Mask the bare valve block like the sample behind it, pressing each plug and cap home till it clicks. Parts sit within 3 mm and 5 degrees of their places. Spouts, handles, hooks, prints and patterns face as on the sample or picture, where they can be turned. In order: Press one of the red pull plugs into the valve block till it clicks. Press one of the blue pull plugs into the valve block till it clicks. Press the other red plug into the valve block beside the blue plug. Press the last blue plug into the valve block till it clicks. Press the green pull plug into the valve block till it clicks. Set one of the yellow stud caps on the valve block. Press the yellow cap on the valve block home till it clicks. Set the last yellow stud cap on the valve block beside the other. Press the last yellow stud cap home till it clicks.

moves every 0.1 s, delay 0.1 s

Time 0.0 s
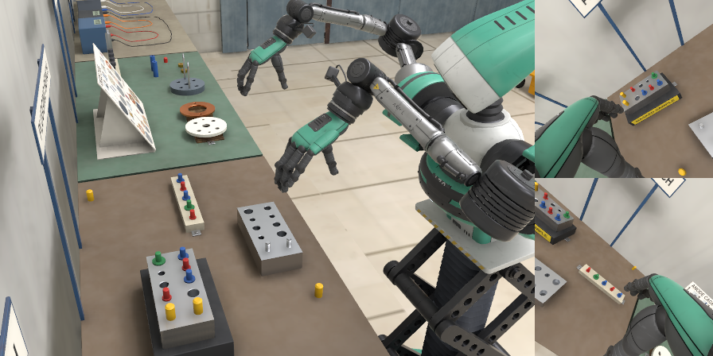C531 R498637595499600500407499463096t515488623i521606624m504606625r487607622l472604602e595613636 L519635478499600501593500537096t515512623i521394624m504394625r487393622l472396602e589611418

hold
Re497506502
Re492516505
Re489522507
Re488523506
Re488520504
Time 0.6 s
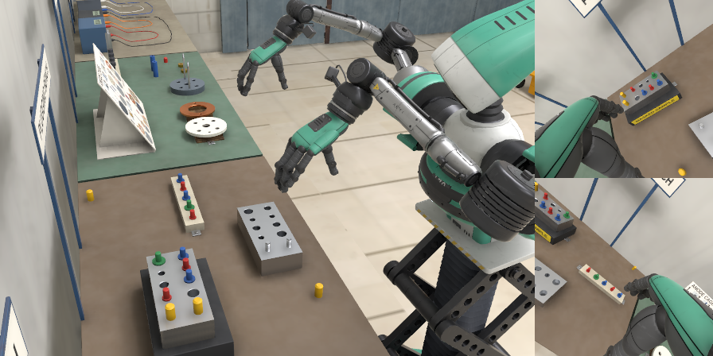C531 R498637595499600500407499463096t515488623i521606624m504606625r487607622l472604602e591621638 L519635478499600501593500537096t515512623i521394624m504394625r487393622l472396602e589611418

Re489518503
hold
hold
hold
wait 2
Ri499500500m500490500r500497501
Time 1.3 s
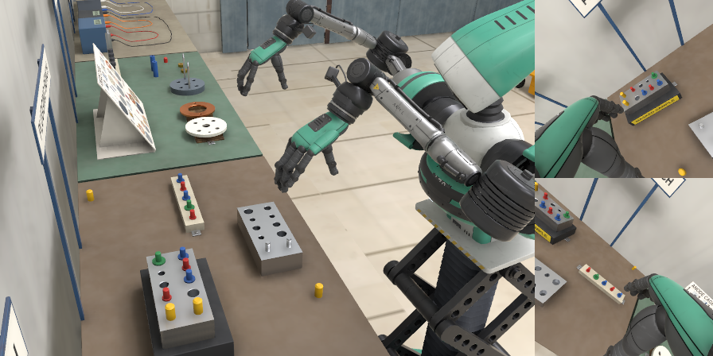C531 R498637595499600500407499463096t515488623i521606624m504606625r487607622l472604602e588626639 L519635478499600501593500537096t515512623i521394624m504394625r487393622l472396602e589611418

Ri497500500m500466493r500476499l501488505
Ri495500500m501445471r501442481l505457504
Ri495500500m502452457r502441455l507438480
Rm501474462r503463450l505451456
Rl503479458
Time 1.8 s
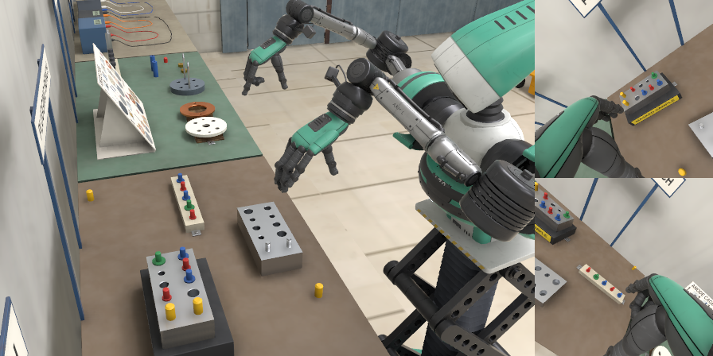C531 R498637595499600500407499463073t515488623i515605624m505545585r489541581l478540584e588626639 L519635478499600501593500537096t515512623i521394624m504394625r487393622l472396602e589611418

Rm501498493r501499489
Rm501500495l500501492
Rr500500498l500501497
Rm500500497r500501496l500500497
R500501499t500503501i500491502 L501499498
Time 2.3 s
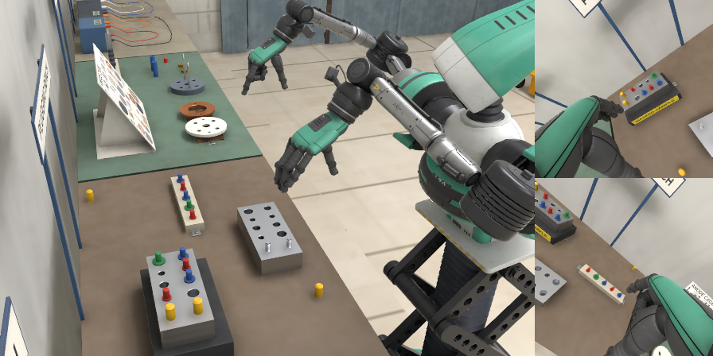C531 R498637595499600500407499463072t515488623i515605624m507544575r490540569l479539561e588626639 L519635478499600501593500537096t515512623i521394624m504394625r487393622l472396602e589611418

R496505495t500509502i500486502 L504499492
R491511490t500511501i500484501 L506500484
R485518484t500512500i500488500 L509500476
R480523481t500510500i500489500 L511500471
R477527478t500511500i500488500 L512500470
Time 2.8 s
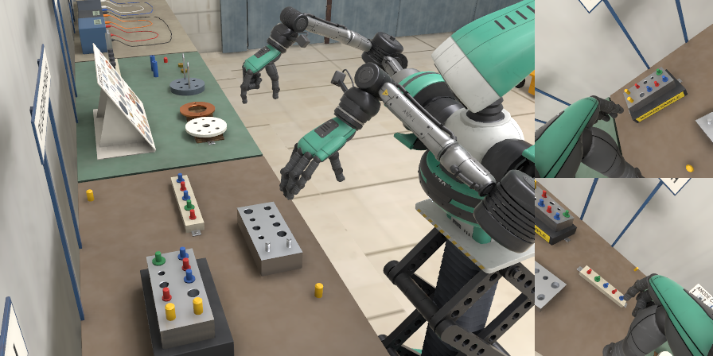C531 R493643590499600500407499463049t515501624i515586625m506544574r490541566l479539559e584626639 L523635470499600501593500537096t515512623i521394624m504394625r487393622l472396602e593612413

R476529476t500512500i500488500 L512500470
R475531476t500511500i500488500 L511499470
R475531476t500510500 L511499470e524505484
R475531476500500501500t500509500i500494500 L512500471
R475530476t500510500i500496500 L511500472
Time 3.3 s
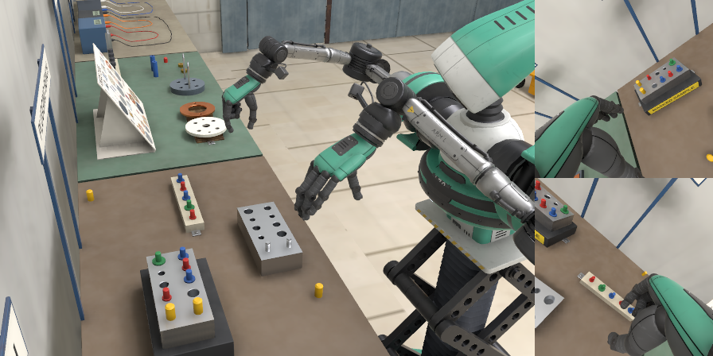C531 R478661576499600500407499463023t515519625i515569626m506544574r490541566l479539559e566635634 L530635452499600501593501537096t515512623i521394624m504394625r487393622l472396602e607617402

R476530476t500500499i500497499 L508500479
R476531477t501515496i502482495m500500499r500500498l500501499 L505500486
R475532477t500502500i500499500m500500501r499500500l500501500 L503500494
R475532477t499502501m500500501
R476532477500500501500t500503500i500501500m499500500
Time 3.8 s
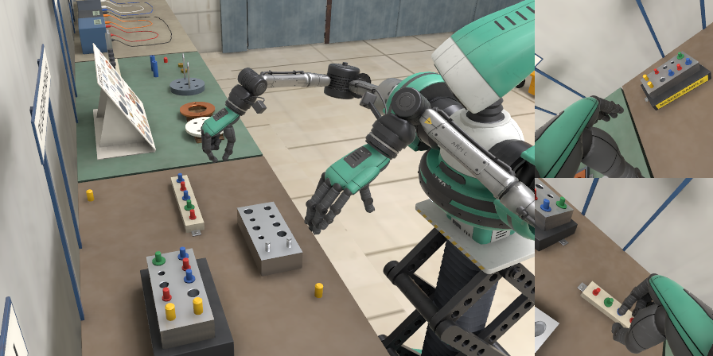C531 R465678563499600500407499462011t515527624i516563625m506544575r490540566l478540559e552647625 L533636445499600501593500537096t515512623i521394624m504394625r487393622l472396602e613620399

R477532477t500500501i499503500m500500499e481517481
R478533478
R478532479500500502500i499505501
R481530482t500499500
R486525487
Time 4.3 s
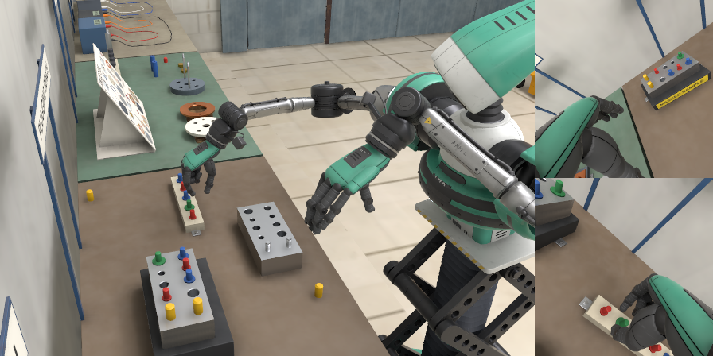C531 R454694552498600500407498462013t515527625i515566625m506544574r490541566l478540559e543655616 L532635445499600501593500537096t515512623i521394624m504394625r487393622l472396602e613619399

R492518492 L500499500
R496512496
R498506499m500500501
hold
hold
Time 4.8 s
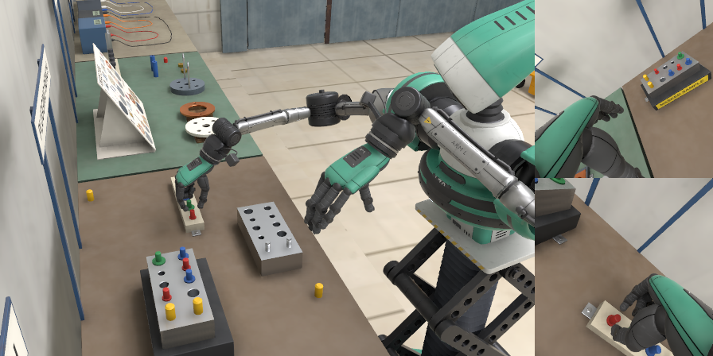C531 R450702548497600500407497462013t515527624i515566625m506544575r490541566l478540559e540659611 L532635445499600501593500537096t515512623i521394624m504394625r487393622l472396602e612619399

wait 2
R500506501499501500500
R499512501t500503500i500498500
R499513501t500506500i500496500
R499510501i500496500
R500506501t500505500i500496500
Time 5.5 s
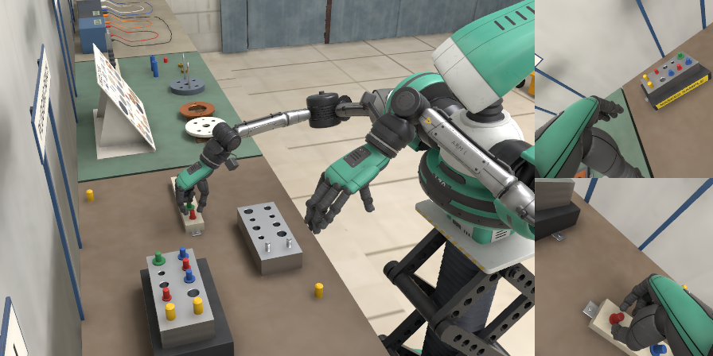C531 R450706549497600499407497463008t515531625i515564625m506544575r490541566l478540559e541661610 L532635445499600501593500537096t515512623i521394624m504394625r487393622l472396602e612619399

Rt500505500i501496500
Ri501496500
R500498500t500505500i501495500
R500492500t500503499i500497499m500500499
R501485499500499500500t501507497i501493497m500500497r500500498l501500499
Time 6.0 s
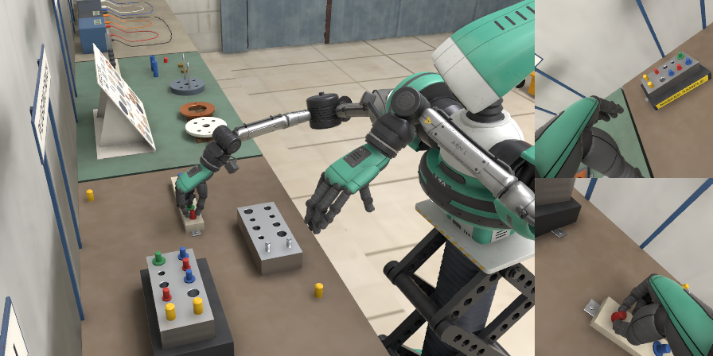C531 R450707549497600499407497463002t515535625i516560626m506544575r490541566l478540559e541661610 L532635445499600501593500537096t515512623i521394624m504394625r487393622l472396602e612619399

R509480494500498500500t501512496i501489496r500500497l501500497
R518478489500497500500t501511496m500500497
R528479482500496500500m500500497r500500497l501500497
R536482477500496500500m500500497r500500497
R540486474500496499500m500500497l500500498
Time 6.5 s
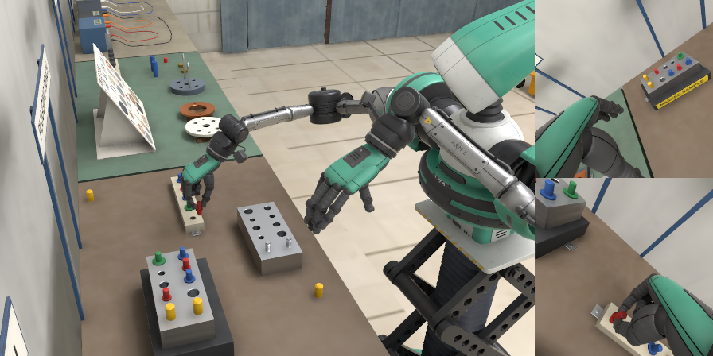C531 R457697544497600499409497459000t515536624i516559625m507544571r490540563l479540556e542658613 L532635445499600501593500537096t515512623i521394624m504394625r487393622l472396602e612619399

R540489474500497499500m500500497r500500497l500500498e504494506
R541492474500497499500
R542493474500496499500m500500497r500501497l500501498
R542496473500496500500
R540498474500496500500m500500497r500501498l500501498
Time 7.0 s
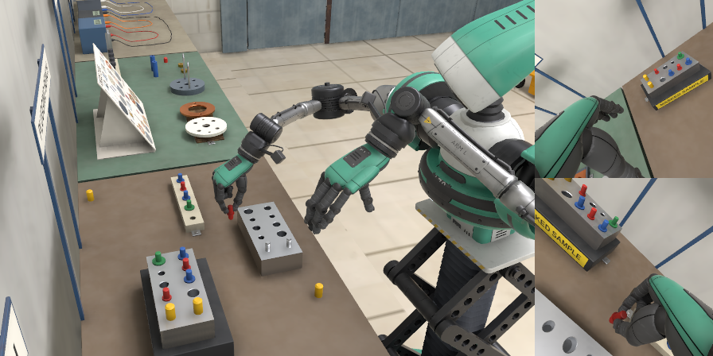C531 R481691529497600499412497453000t515536624i516559625m507544566r490541558l478540553e544656616 L532635445499600501593500537096t515512623i521394624m504394625r487393622l472396602e613619399

R535501477500496499500
R528504482500496499500
R518507489m500501498r500501499l500501499
R509509494
hold
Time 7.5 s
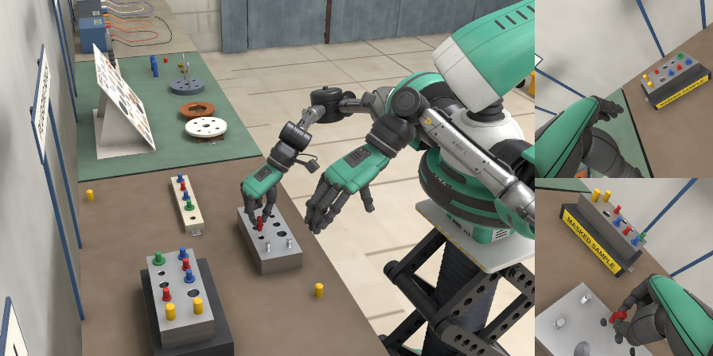C531 R496693520497600498415497448001t515536624i516559625m507545563r490542557l478542551e544659614 L532635445499600501593500537096t515512623i521394624m504394625r487393622l472396602e613619399

hold
R500499500
hold
R500500500t501512496i502488496r500501499
R499503501499499501500t501514495i502486495
R499507501498499501500t501515495i502485495
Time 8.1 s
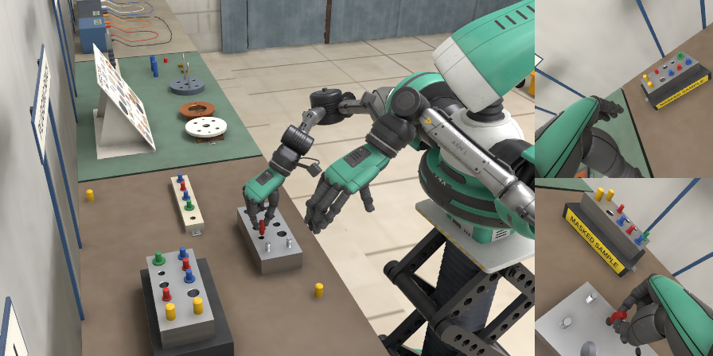C531 R497694519497600498415497448001t515536624i516559625m507545562r490543556l478542551e544659614 L532635445499600501593500537096t515512623i521394624m504394625r487393622l472396602e613619399

R500507501
R500507501
R500508500
R500509500
R501510500
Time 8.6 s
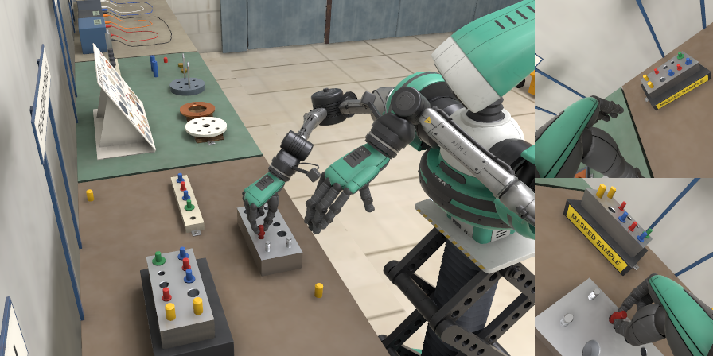C531 R496699519497600497415495447000t515537624i516559625m507545562r490543556l478542551e545660616 L532635445499600501593500537096t515512623i521394624m504394625r487393622l472396602e613619399

R501512500
R500514500
R500518500
R500517500
R500516501
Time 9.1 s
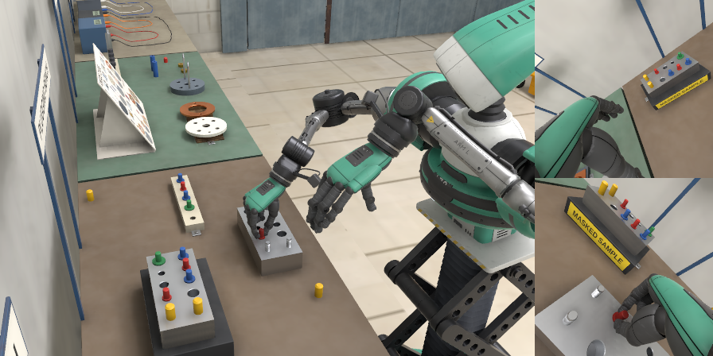C531 R497702519495600496415493447000t514537624i516559625m507545562r490543556l478542551e546661616 L533635445499600501593501537096t515512623i521394624m504394625r487393622l472396602e613619399

R499510501
R499503501
R500500500
R500498500
hold
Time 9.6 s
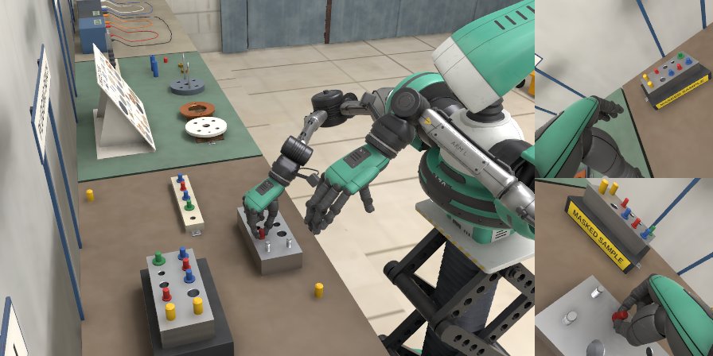C531 R496701519497600497415495447001t515536624i516559625m507545562r490543556l478542551e545661615 L532635445499600501593500537096t515512623i521394624m504394625r487393622l472396602e613619399

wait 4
R500498501
hold
hold
Rt501512496i502489496
R500499500t500504499i500496499
Rt500499500i500501500
R500497501t500499500
R499490502t500499500i500502500e498493501
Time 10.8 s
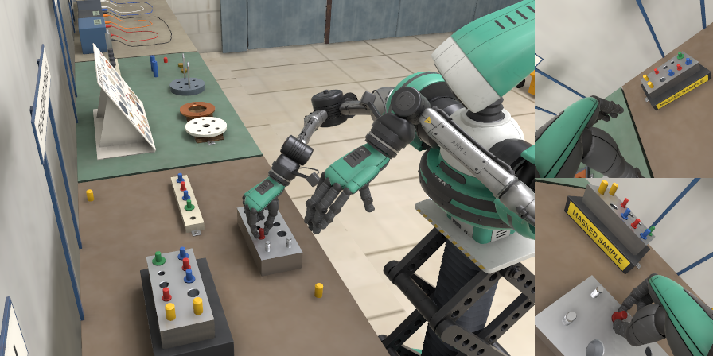C531 R496701519497600497415495447003t515535624i516560626m507545562r490543556l478542551e545661615 L532635445499600501593500537096t515512623i521394624m504394625r487393622l472396602e613619399

R496483504t500498500i500502500
R487484514t500494500i499505500m500500502r500499502l500499501
R476488524t500494500i499505500m500497504
R468492531t500495500m500500505r500499505l501498505
R464494535m500498505l501499504
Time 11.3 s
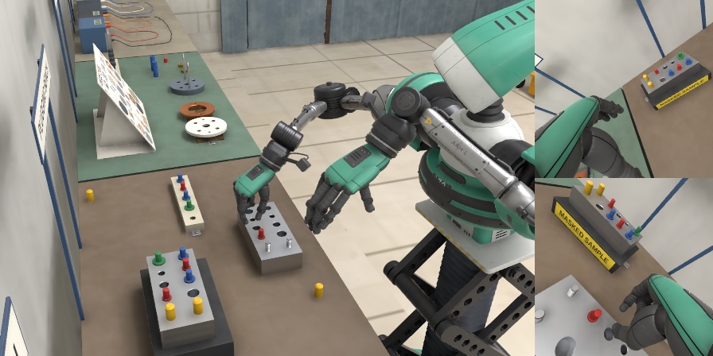C531 R487694529497600497415496447012t515528624i515566626m507543566r490542558l478541552e547655620 L532635445499600501593500537096t515512623i521394624m504394625r487393622l472396602e613619399

R463497537m499500507r500499507l501499506
R463499537
R463500537m500501504r500498503l501499503
R463501537501501500500r500500502l500500502
R463502537m500500502r500500501l500500501
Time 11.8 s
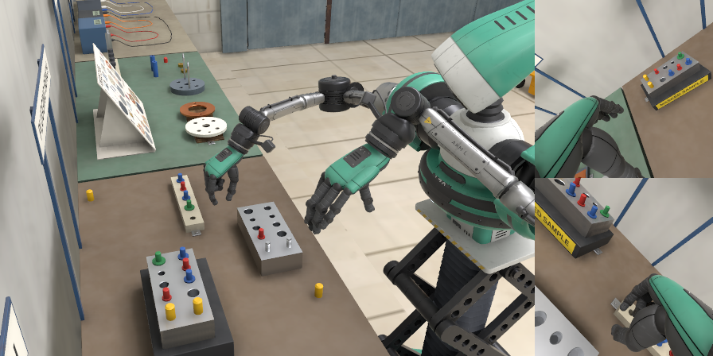C531 R466693549497600497415496447013t515527624i515567626m507543573r490540565l479539559e549653622 L532635445499600501593500537096t515512623i521394624m504394625r487393622l472396602e613619399

R463504536
R464505536
R465507535e490503490
R469509531e488503488
R475510525
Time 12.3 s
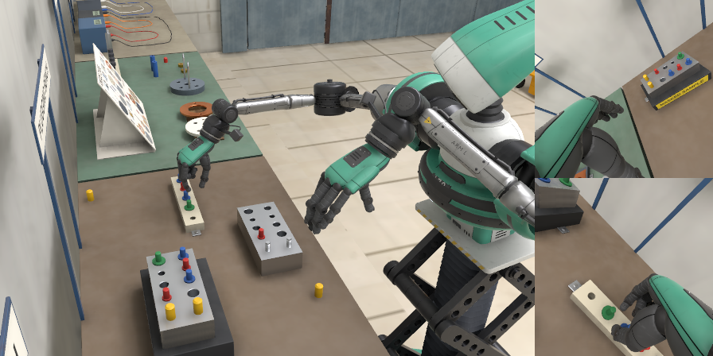C531 R448696566498600498415497448013t515527624i515567626m506543574r490540566l479539559e546654618 L532635445499600501593500537096t515512623i521394624m504394625r487393622l472396602e613619399

R484510517
R491510510501500500500
R496506504
hold
hold
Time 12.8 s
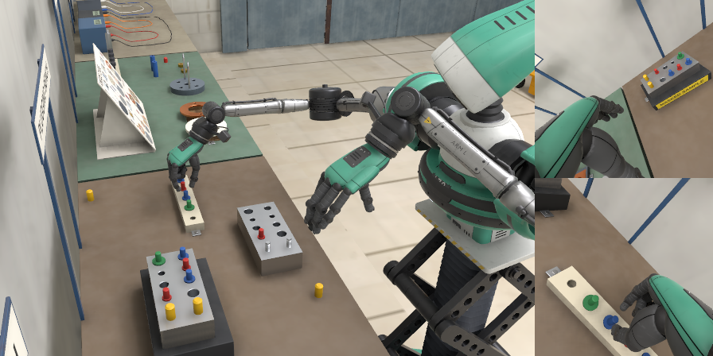C531 R442701573498600498415497447013t515527624i515567626m506543574r490540566l479539559e542656614 L532635445499600501593500537096t515512623i521394624m504394625r487393622l472396602e613619399

hold
R501507500
R501514500t500503500i500496500
R501515500t501505500i501494500
R500511500t500505500i501494500
R500506500t500505500i501493500
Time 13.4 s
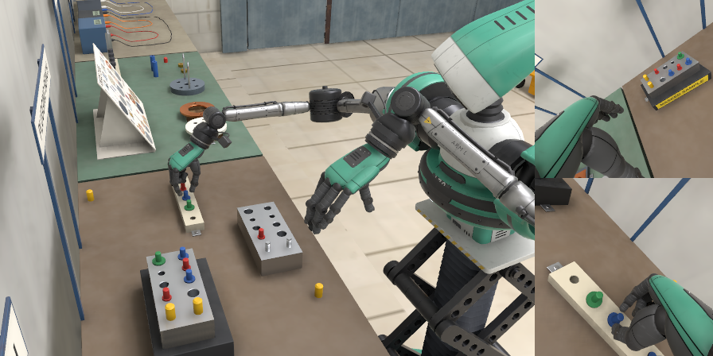C531 R442706573498600498415497448007t515531624i515563626m506543574r490540566l479539559e542658613 L532635445499600501593500537096t515512623i521394624m504394625r487393622l472396602e613619399

Rt500504500i501494500
Rt500505500i501493500
R501498500t500503499i500496499
R500492500500499501500t501507497i501492496m500500498r500500498l500500499
R502485499t501511496i502488495m500500497r500500497l501500497
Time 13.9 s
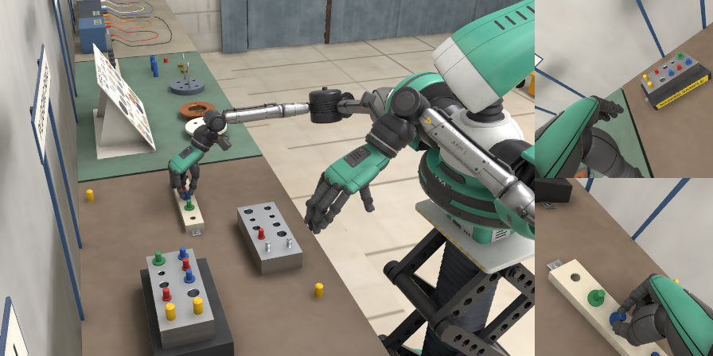C531 R442707573498600498415497448002t515534625i516558627m506543574r490540566l479539559e542658613 L532635445499600501593500537096t515512623i521394624m504394625r487393622l472396602e613619399

R511480493500497500500t501512496m500500497
R522478487500495500500m500500497r500500497l501501497
R534481479500493500500m500500497r500500497
R542484474500493499500t502511497m500500497l500500498
R546488472500494499500m500500497r500500497l500500498
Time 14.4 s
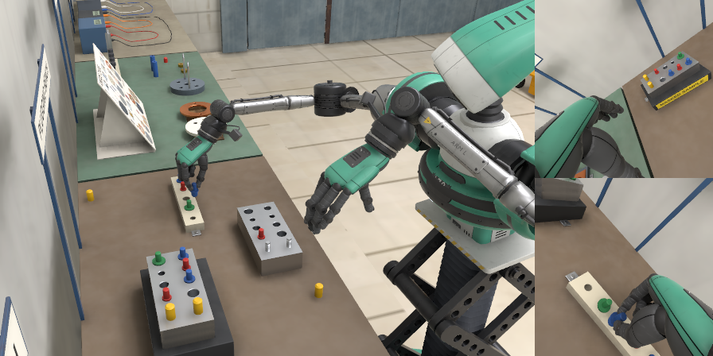C531 R451697567497600498419496441001t514534624i516557626m506543570r490540561l479540555e547654619 L532635445499600501593500537096t515512623i521394624m504394625r487393622l472396602e612619399

R546490472500494499500
R546492471499494499500m500500497r500501497l500501498
R547493471499494499500
R547494471500493500500m500500497l500501498
R547495471500493499500m500501498r499501499
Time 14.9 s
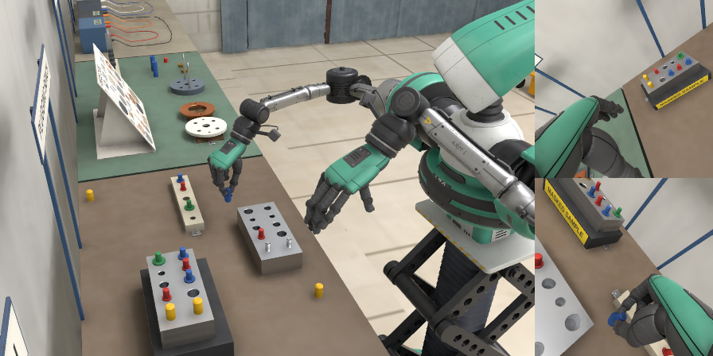C531 R478692550497600498427497432001t515534624i516557626m506543565r491541557l479541552e557646629 L532635445499600501593500537096t515512623i521394624m504394625r487393622l472396602e612619399

R546497471500494499500
R545499471499494499500
R540502475499493499500m500501499r500501499
R532505480500494499500
R520507487500496500500
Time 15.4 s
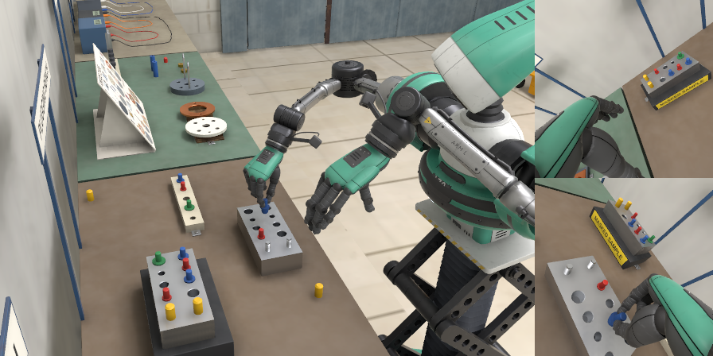C531 R500691537498600498435497424002t515534624i516557626m506545564r490542557l478541551e559644630 L532635445499600501593500537096t515512623i521394624m504394625r487393622l472396602e612619399

R511508493500497500500
hold
R502502499
hold
R500500500t503511497
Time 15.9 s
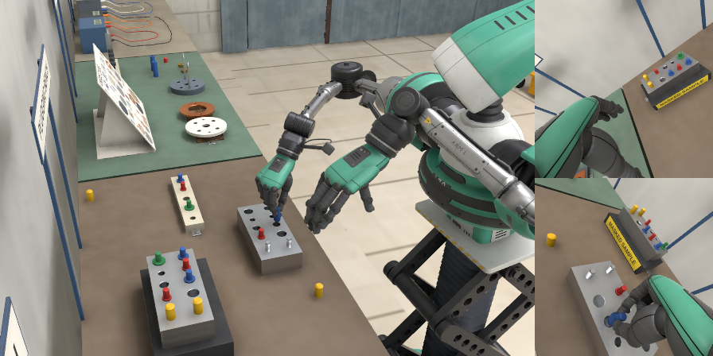C531 R506694533498600498438497421002t515534624i516557626m506545563r490542556l478541551e559645630 L532635445499600501593500537096t515512623i521394624m504394625r487393622l472396602e612619399

Rt503513496i501487495
R499503499t503515495i502485494
R499506499500500499500
R499507499t503516495
R499506500
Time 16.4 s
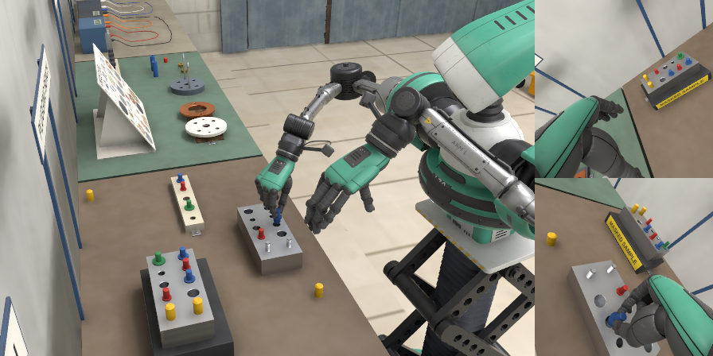C531 R506696533499600498439498421002t515534624i516557625m506545563r490542556l478541551e558646630 L532635445499600501593500537096t515512623i521394624m504394625r487393622l472396602e613619399

R500507501
R500508501
R500511500
R501513500
R501514500
